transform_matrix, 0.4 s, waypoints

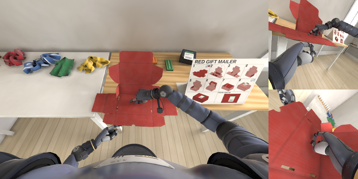R 461 -39 803, 21 13 -97, 10 98 15, 0, tips 33 77 95, 29 110 121, 5 40 64, -10 37 59, -22 37 54. L 246 94 763, -1 -91 -41, -96 13 -26, 0, tips 33 -78 95, 28 -109 122, 5 -40 64, -10 -38 58, -22 -37 54. Base. Head 0 55. Camera 121 -1 1431, 57 0 -82, 0 -100 0
right matrix: -0.973 0.102 0.207 0.461 0.131 0.983 0.130 -0.039 -0.190 0.154 -0.970 0.803; gripper: 0.000; thumb: 0.033 0.077 0.095; index: 0.029 0.110 0.121; middle: 0.005 0.040 0.064; ring: -0.010 0.037 0.059; little: -0.022 0.037 0.054
left matrix: -0.291 -0.957 -0.012 0.246 -0.386 0.129 -0.913 0.094 0.875 -0.261 -0.407 0.763; gripper: 0.000; thumb: 0.033 -0.078 0.095; index: 0.028 -0.109 0.122; middle: 0.005 -0.040 0.064; ring: -0.010 -0.038 0.058; little: -0.022 -0.037 0.054
base: 0.000 0.000 0.000
head: 0.000 0.959

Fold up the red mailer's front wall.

right matrix: -0.976 0.086 0.199 0.457 0.104 0.991 0.082 -0.041 -0.190 0.100 -0.977 0.791; index: 0.034 0.096 0.125; little: -0.022 0.038 0.055
left matrix: -0.290 -0.957 -0.023 0.264 -0.384 0.139 -0.913 0.097 0.877 -0.256 -0.407 0.814; index: 0.029 -0.110 0.122; ring: -0.010 -0.037 0.059; little: -0.022 -0.037 0.055
head: -0.001 0.959
